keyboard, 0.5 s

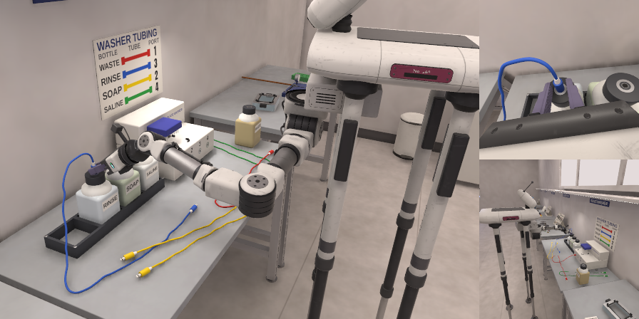R -417 619 1133, -84 50 22, 25 0 97, 27. Base. Camera 823, 2 45 89, 100 -4 0

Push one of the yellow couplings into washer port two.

> d41 r16 s17 q6 l3
